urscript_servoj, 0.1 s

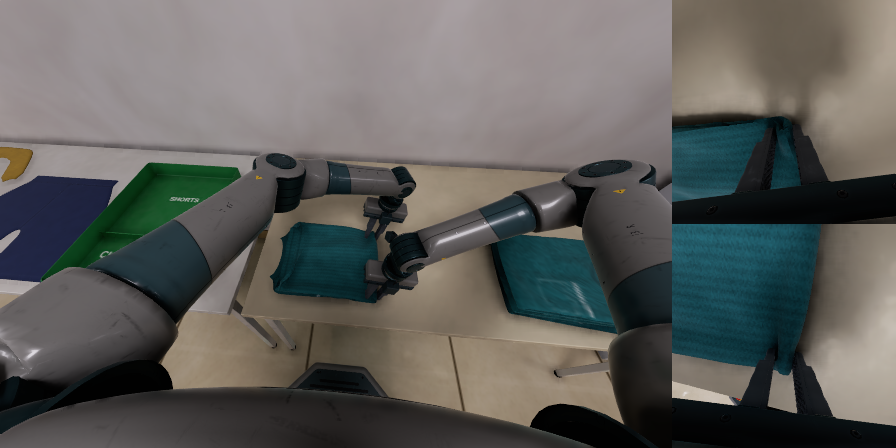R joints 81 29 -123 125 -124 56 -74, 405 -85 18, 0 18 -98, 0 -98 -18, 25. L joints 74 -7 -105 58 79 -81 69, 627 -81 18, 0 18 -98, 0 -98 -18, 25. Torso joints 754. Base. Head 5 52. Camera 130 5 712, 61 5 -79, 9 -100 0
servoj([1.4081, 0.5146, -2.1440, 2.1771, -2.1560, 0.9729, -1.2911]) # right
rq_move(206) # right
servoj([1.2986, -0.1216, -1.8282, 1.0082, 1.3832, -1.4075, 1.2042]) # left
rq_move(206) # left
set_torso([0.754])
set_base([0.000, 0.000, 0.0000])
set_head([0.0879, 0.9082])

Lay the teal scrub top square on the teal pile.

servoj([1.4059, 0.5116, -2.1428, 2.1749, -2.1557, 0.9725, -1.2902]) # right
rq_move(211) # right
servoj([1.2976, -0.1175, -1.8286, 1.0118, 1.3821, -1.4063, 1.2044]) # left
rq_move(213) # left
set_base([0.000, 0.000, 0.0004])
